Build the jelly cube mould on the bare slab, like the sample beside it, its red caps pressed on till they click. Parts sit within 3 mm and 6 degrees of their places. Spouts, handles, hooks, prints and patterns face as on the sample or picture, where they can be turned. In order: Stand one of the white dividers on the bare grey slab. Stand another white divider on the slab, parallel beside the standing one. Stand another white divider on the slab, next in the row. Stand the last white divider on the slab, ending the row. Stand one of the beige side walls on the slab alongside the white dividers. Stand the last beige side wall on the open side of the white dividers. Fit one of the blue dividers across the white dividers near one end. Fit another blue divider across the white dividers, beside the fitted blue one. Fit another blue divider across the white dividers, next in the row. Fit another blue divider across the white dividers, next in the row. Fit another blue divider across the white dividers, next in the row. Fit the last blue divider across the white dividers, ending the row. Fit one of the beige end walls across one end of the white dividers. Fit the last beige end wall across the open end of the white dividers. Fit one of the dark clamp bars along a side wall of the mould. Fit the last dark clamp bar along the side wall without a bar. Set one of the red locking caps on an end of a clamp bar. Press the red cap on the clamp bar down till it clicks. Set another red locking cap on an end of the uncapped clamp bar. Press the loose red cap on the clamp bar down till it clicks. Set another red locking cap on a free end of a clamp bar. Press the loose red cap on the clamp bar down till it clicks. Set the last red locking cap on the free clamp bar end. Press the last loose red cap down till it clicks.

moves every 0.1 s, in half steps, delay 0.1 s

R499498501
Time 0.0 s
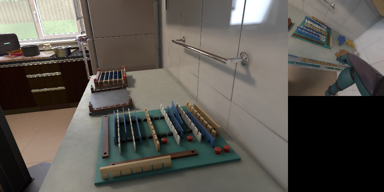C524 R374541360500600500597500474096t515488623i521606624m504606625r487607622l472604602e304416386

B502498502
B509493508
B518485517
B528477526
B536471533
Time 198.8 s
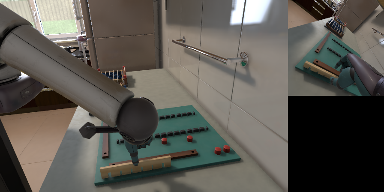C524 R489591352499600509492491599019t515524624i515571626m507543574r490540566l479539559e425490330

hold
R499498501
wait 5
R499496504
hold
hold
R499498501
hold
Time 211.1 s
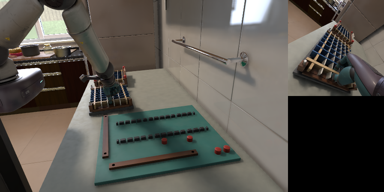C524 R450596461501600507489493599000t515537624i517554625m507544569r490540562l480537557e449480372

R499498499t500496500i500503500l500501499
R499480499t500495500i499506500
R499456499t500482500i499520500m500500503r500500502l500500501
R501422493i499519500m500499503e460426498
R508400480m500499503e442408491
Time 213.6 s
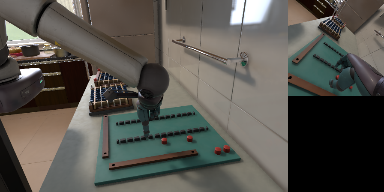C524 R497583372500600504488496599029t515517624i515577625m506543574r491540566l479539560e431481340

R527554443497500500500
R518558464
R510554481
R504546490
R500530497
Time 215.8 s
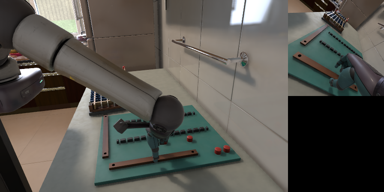C524 R502599363500600503488497599023t515521624i515573625m506543574r491540566l479539560e437497339

Rt500503500i500495500
Rt500503500i500495500
Rt500504500i500495500
Rt500504500i500495500
Rt500504500i500494500
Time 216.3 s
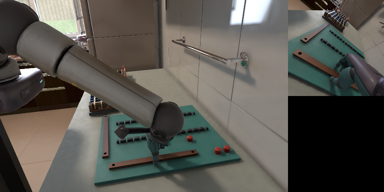C524 R502602363500600503488497599014t515526624i515566626m506543574r491540566l479539560e438500339

Rt500504500i500494500
Rt500504500i501494500
Rt500501500i500498500
Rt500504499i501494498l500500499
Rt500509497i501490496m500500497r500500497l500500498
Rt501513496i502487495l501500497
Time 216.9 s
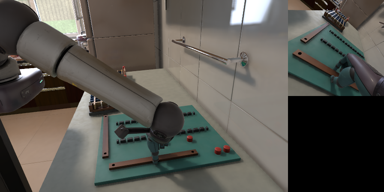C524 R502602363500600503488497599009t515529625i516561626m506543574r491540566l479539560e438500339

Rm501500497r500500497
Rt501513496m500500497r500500498l502499500
Rm500500498
Rt501513497
Rl501499501
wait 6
R499478501
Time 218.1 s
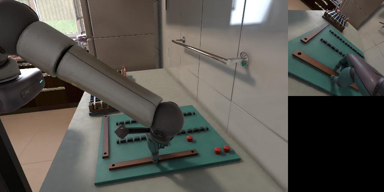C524 R502602363500600503488497599007t515530624i516559625m506544569r491540562l481537558e438500339

R499452501
R497414506500502500500
R493388518500506500500l500499501
R482392553500518500500
R479418571500524500500l500499501
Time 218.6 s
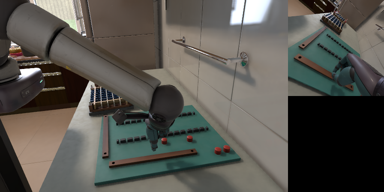C524 R502590364500600503490497599000t516539622i517551622m506544569r491540562l480536559e436493339

R481452560l500499501
R488478536l501499501
hold
R496498504500502500500l501500501
Rl501500501
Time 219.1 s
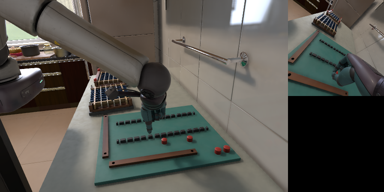C524 R500582373500600503499497600000t516539622i517551622m506544569r491540562l480535560e431481341

hold
Rl501499501
R499502499t499486502i498518503m500501503r499500502l499503498
R500514492500496500500t499478502i498526503
R503530483500494500500m500500502l499503498
R505546474500490500500m500500502r500500502l500501500
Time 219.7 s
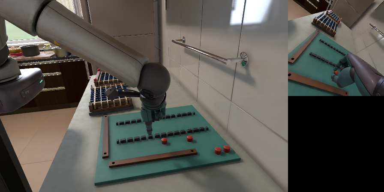C524 R500583372500600503500497600012t515528624i516565625m506544572r490540564l479537559e431481340

R507556470500490500500l500501501
R508554469500490500500m500499502r500500502
R505548472500490500500
R504540476500492500500
R501532482
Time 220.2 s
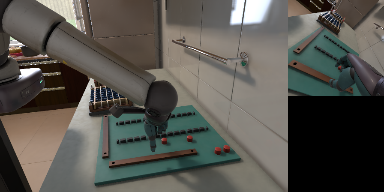C524 R501592367500600503493497600028t515517624i515577625m506543574r490540566l479539559e435491339

R501520487499496499500
hold
hold
hold
hold
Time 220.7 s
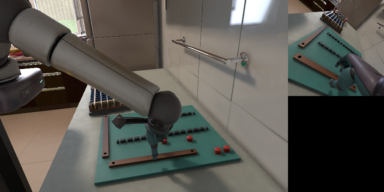C524 R502596364500600503490497599028t515517624i515577625m506543574r490540566l479539559e436495339

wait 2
R499516501t500505500i500496500
R501532501
R501540501i500496500
R501532501t500504500i500496500
R499520501500500500500i500496500
Rt500503500i500496500
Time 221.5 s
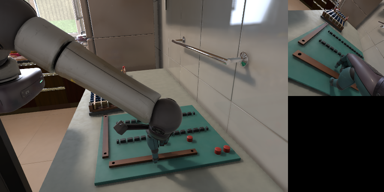C524 R502601364500600503490497599021t515522624i515572625m506543574r490540566l479539559e438499339

R497504500t500503500i500496500
Rt500503500i500496500
Rt500504500i500496500
Rt500504500i500496500
Rt500504500i500496500
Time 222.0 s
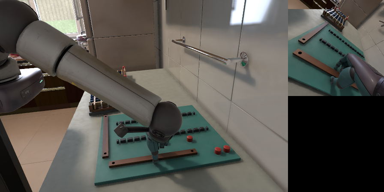C524 R502603364500600503490497599014t515526624i516566625m506543574r490540566l479539559e438500339

Rt500504500i500496500
Rt500505500i500495500
Rt500505500i500495500
Rt500503499i500497499
Rt501508497i501493497m500500498r500500498l500501499
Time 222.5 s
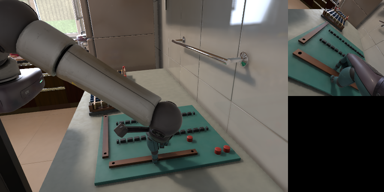C524 R502602364500600502490498600009t515529625i515562626m506543574r490540566l479539559e438500340

Rt501511497i502491497m500500497r500500497l502498499
Rl502498499
Ri501492498
Rt501509497l501499501
hold
